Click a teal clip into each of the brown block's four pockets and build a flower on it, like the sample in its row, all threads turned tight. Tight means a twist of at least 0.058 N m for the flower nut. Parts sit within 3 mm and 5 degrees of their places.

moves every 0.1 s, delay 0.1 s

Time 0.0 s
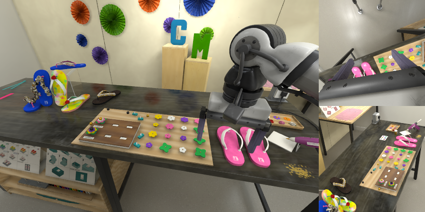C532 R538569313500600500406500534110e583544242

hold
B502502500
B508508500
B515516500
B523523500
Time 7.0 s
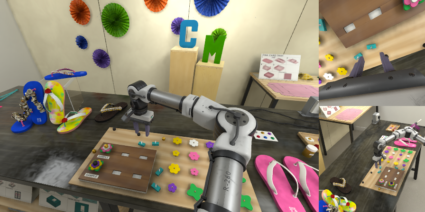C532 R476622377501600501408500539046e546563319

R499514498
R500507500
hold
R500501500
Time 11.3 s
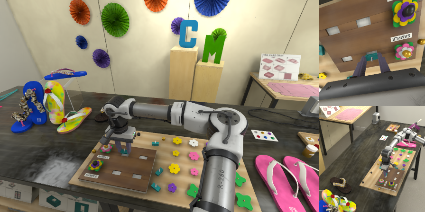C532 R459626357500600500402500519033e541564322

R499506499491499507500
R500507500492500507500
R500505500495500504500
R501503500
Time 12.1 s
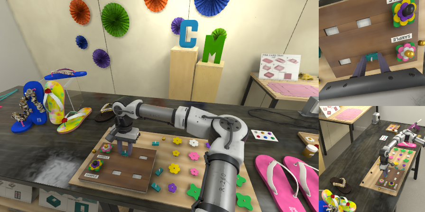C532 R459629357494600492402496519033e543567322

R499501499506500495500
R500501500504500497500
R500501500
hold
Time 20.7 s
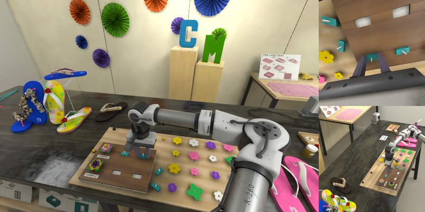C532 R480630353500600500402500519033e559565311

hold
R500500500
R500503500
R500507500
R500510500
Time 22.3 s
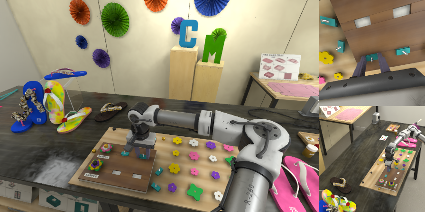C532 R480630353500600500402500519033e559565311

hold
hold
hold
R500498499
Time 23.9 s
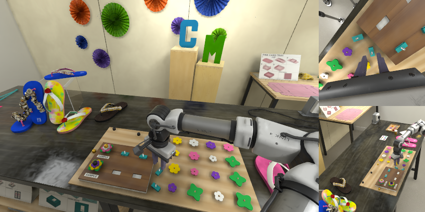C532 R497625338500600500425499566028e574558291

R500503500
hold
hold
R500508500
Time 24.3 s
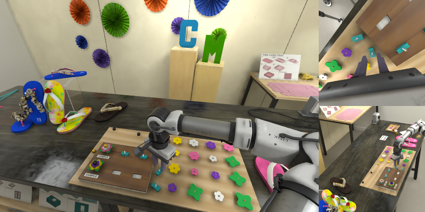C532 R497626338500600500424500565028e574558291

R500517500
R500520500
R500518500
R500511500
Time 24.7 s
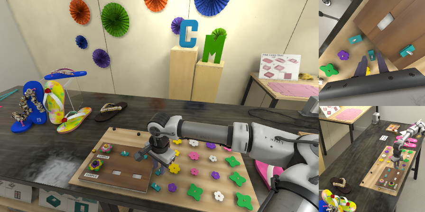C532 R497633338500600500424500565028e575562292

hold
hold
R500500500500500500472
hold
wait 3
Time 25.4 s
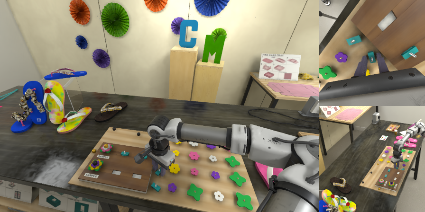C532 R497634338500600500424500565020e575562293

hold
hold
hold
R499484500500501500500
R496469499500505500500e496479496
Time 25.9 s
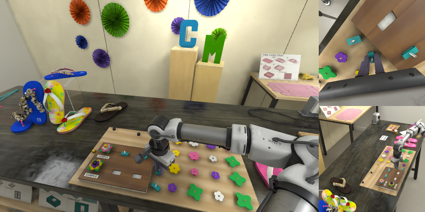C532 R497634338500600500424500566015e574561292

R484461495500522499500e490474502
R471464491500540499500e484483513
R461477489500552500500e477483519
R460493488500555500500e473479520
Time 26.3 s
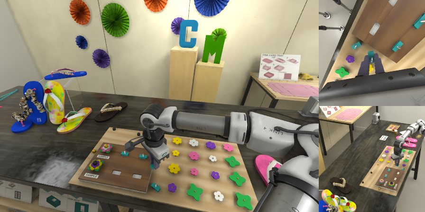C532 R489619335500600501455500590015e568552296

R466506489500547500500e478493521
R475515492500535501500e487516522
R486518495500520501500e496528518
R493516498500509500500e498522512
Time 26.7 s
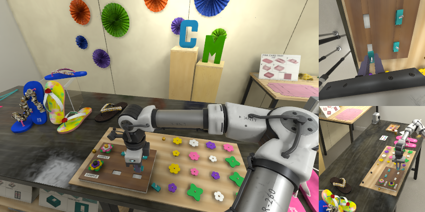C532 R476623331500600500515500599015e562555305

R498511499500503500500
R500508500
hold
R500502500
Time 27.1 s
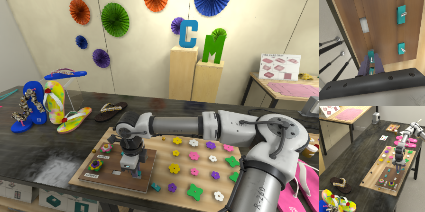C532 R475627331500600500519500598015e561558306

hold
hold
R500502500495500504500
R500504500491500507500
R500506500492501506500
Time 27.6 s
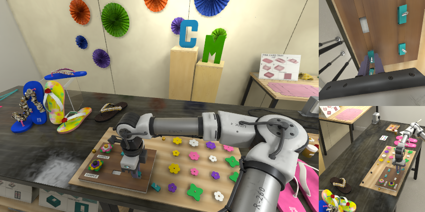C532 R475628331496600495519505598015e563562306

R500505500495500504500
R501503500
R502502501500500500500
R502501501504500497500
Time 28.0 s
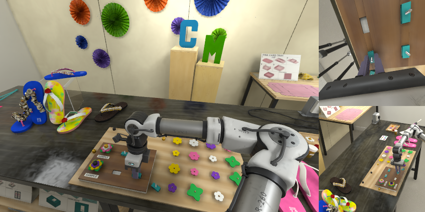C532 R475629331491599489518512598015e565565306

R500501500507500495500
R499502500508500494500
R499502500506500495500
hold
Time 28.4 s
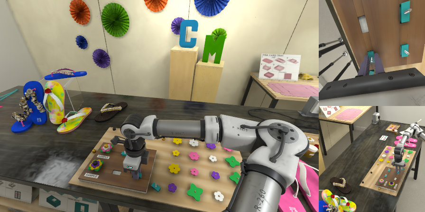C532 R475630331498600498519502598015e562560307

R500500500501500499500
hold
hold
R500503500
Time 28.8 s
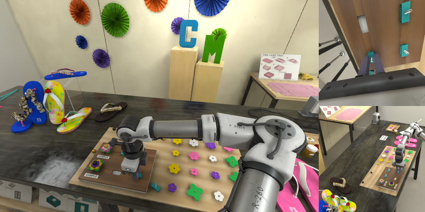C532 R475630331500600500519500598015e561560307

R500507500
R500510500
R500512500
R500508500
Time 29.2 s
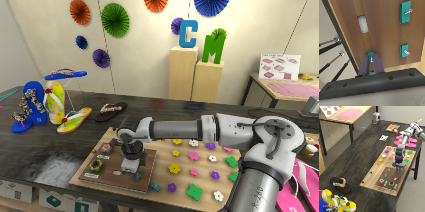C532 R475631331500600500519500598015e561560308

R500503500
R500500500
R500497500
hold
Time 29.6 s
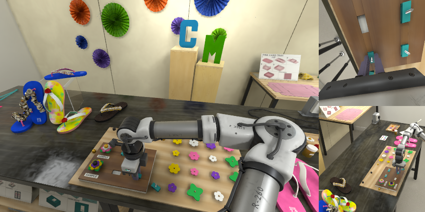C532 R475631331500600500519500598015e562560307

hold
R500498500
R500499500500500500513
hold
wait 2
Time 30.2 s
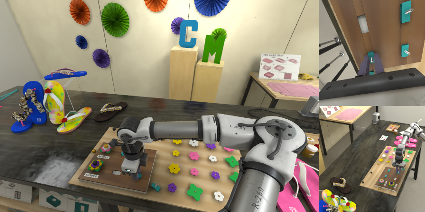C532 R475631331500600500519500598028e562560307

R500501499
hold
R500499500
R500488500
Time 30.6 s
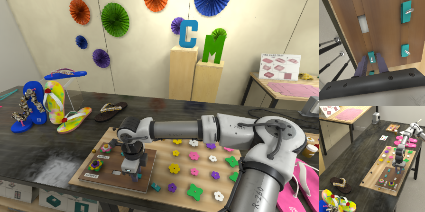C532 R475631331500600500519500598028e562560307

R503478499500502500500
R514471493500510500500
R527471487500519500500
R537483482500525500500
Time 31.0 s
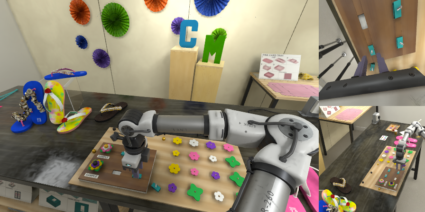C532 R481620328500600501532500595028e566554299

R538498482499526500500
R529510486499520500500
R517514492500512499500
R507515496500506499500
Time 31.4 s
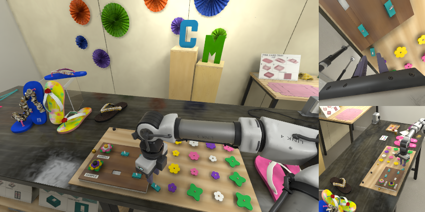C532 R493622322500600500558500581028e575553286

R503514498
R501510499
R501506500
hold
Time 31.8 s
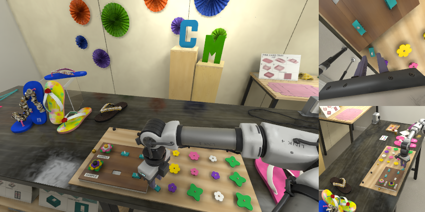C532 R494626322500600500560500580028e576554287

hold
hold
R501508500500501500500
R502516499
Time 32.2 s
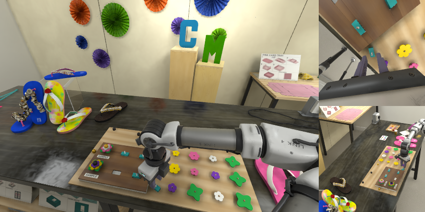C532 R494627322500600500560500580028e576554287

R501520499
R500517499
R500510500
R500504500
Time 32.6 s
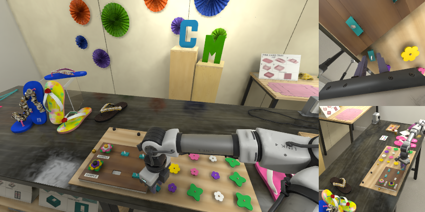C532 R494634321500600500560500580028e576557288

hold
R500500500500500500472
hold
hold
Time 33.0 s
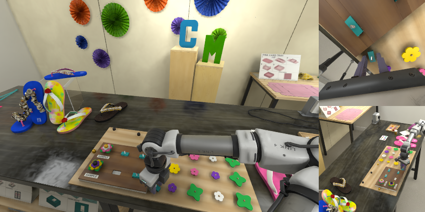C532 R494634321500600500560500580021e576557288

hold
hold
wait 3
R500486500
R497472501500499500500
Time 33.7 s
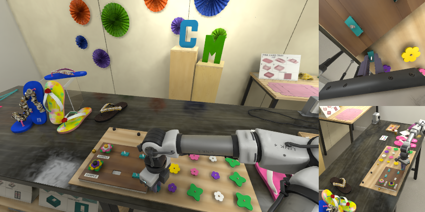C532 R494634321500600500560500580015e576556288

R485462505500495500500
R469462510500490500500e480499528
R453475516500485500500e469511547
R444490520499482500500e457511555
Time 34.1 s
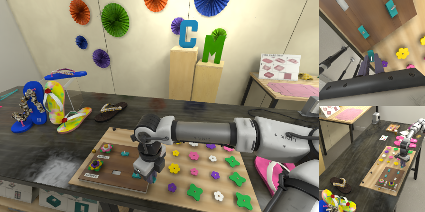C532 R486619324500600501552499585015e569555297

R440499521500481500500
R441501520500481500500
R451507516501484501500
R465514512501489501500
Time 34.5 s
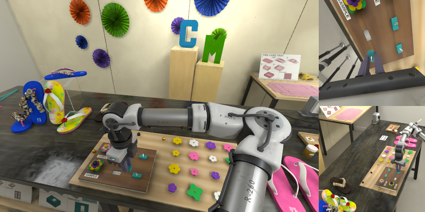C532 R462618333501600499528500596015e548557316

R480518507501494501500
R491519503500497500500
R497514501
R499508500
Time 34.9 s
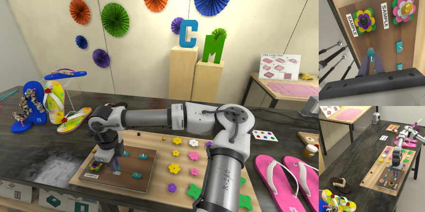C532 R454625335500600500520500598015e543561320

hold
hold
hold
R502503499495499504500
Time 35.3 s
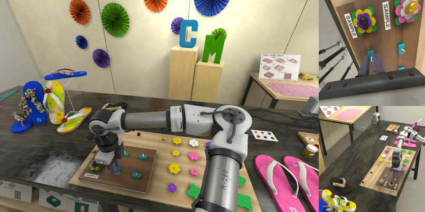C532 R454626335500600500520500598015e543561320

R503506498491499507500
R503507499492500507500
R501505500495500504500
R501503501
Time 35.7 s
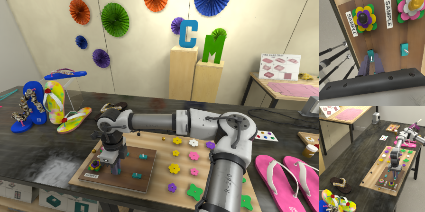C532 R455629335492599491518511598015e547567319

R502502501
R502501501504500497500
R500501500507500495500
R500501500508500494500
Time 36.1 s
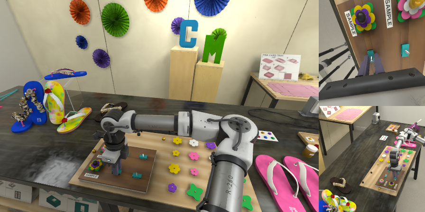C532 R455629335494600493518508598015e546565320

R500501500506500495500
R500501500504500497500
hold
hold
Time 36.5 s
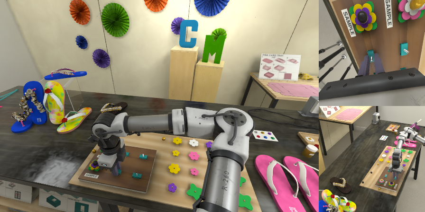C532 R455630335500600500519500598015e544562320

hold
R500504500
R500507500
R500510500
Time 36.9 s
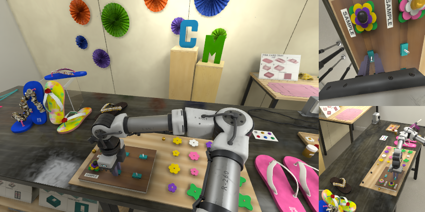C532 R455630335500600501519500598015e544563321

R500513500
R501508500
R501503500
R501500500
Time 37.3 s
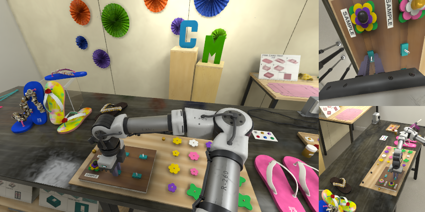C532 R455631335500600501519499598015e544563320

R501497500
hold
hold
R500498500
R500500500499500500513
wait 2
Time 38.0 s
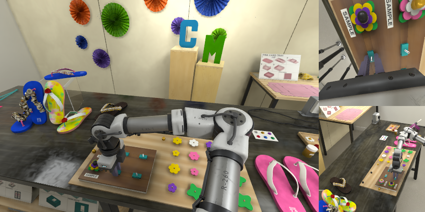C532 R455631335500600500519500598015e544563320

hold
hold
hold
R500498499
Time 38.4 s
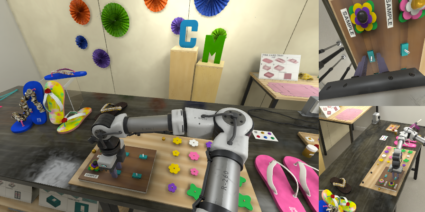C532 R455631335500600500519500598028e544563320

R501486500
R506473501500499500529
R523469503500497500500
R544474505500495500500
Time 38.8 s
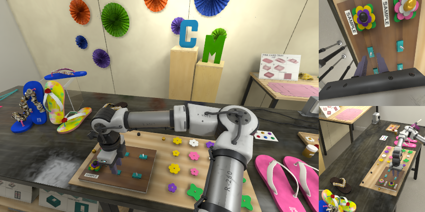C532 R459622335500600500517500599028e548559317

R558485507500493500500
R564495507500493500500e549511463
R566500507500492499500
R566501507500492499500
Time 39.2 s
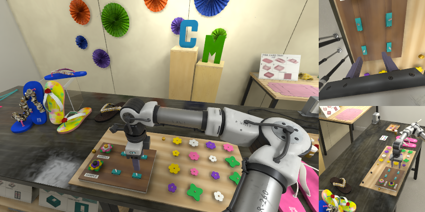C532 R485618338500600501507500600057e568562301

R566501507499492500500
R566500508499493500500
R566500508500493499500
R566500508500492499500
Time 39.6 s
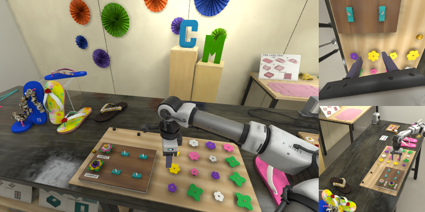C532 R513618341500600500496500600057e582567283

R566500508500492500500
R566500508500492500500
R566501508500492499500
R566501508500492499500
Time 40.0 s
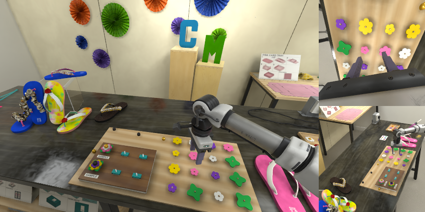C532 R540618344499600500484500599057e588571268

R566500508500492499500
R565501507500493500500
R560505507500493499500
R551511506500494499500
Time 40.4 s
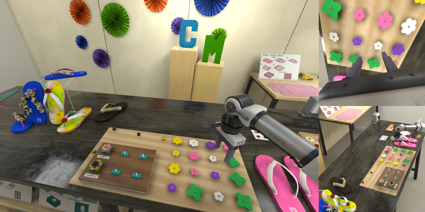C532 R567619346499600500474500596057e590573261

R534518505500496499500
R517522503
R505517501501499499500
R501510500
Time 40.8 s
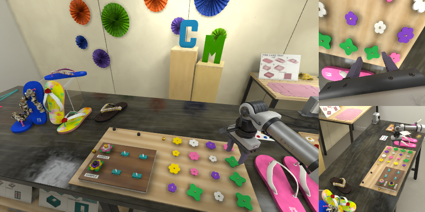C532 R577626348500600500470500595057e591577259

hold
hold
hold
R499507501
R500514501e500510503
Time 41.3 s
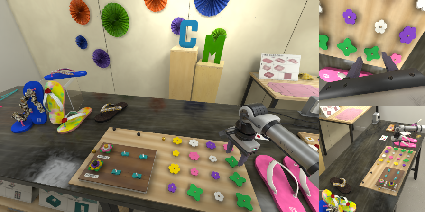C532 R577627348500600500470500595057e591578259

R500517501
R500515501
R500509500500499500500
hold
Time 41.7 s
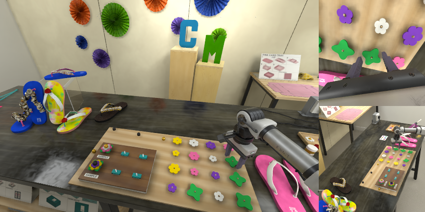C532 R577634348500600500470500595057e591582259

hold
R500500500500500500481
hold
hold
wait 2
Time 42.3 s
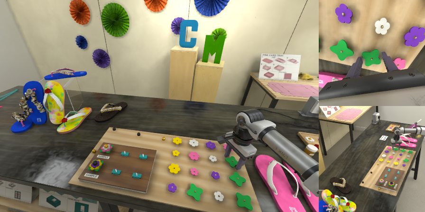C532 R577634348500600500469500595045e591582259

hold
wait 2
R500485500500500500490
R496470500
R480461502500495500500
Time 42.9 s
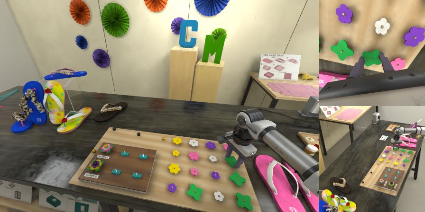C532 R577630348500600500469500595044e591579259

R462464503500490500500
R447477504500486500500
R438491504499484501500
R434499504499482501500
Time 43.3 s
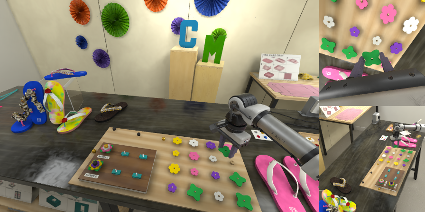C532 R560618349501600500455500589044e589573267

R433500505500482500500
R433500505500482500500
R433500504500483501500
R434500504500483501500
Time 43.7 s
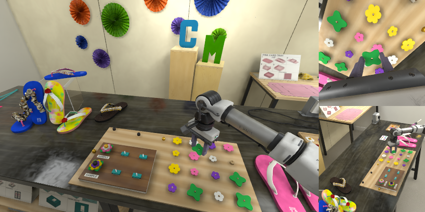C532 R532618352501600500433501575044e583572282

R434500505500482501500
R433500505500482500500e471500544
R433500504500482500500e467501544
R434500504500483501500
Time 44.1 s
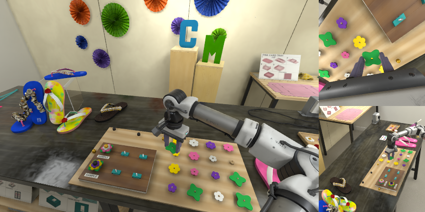C532 R504618354501600500417501555044e571571300

R434500505500483501500
R433500505500483500500
R435500505501483500500
R443503504501485501500
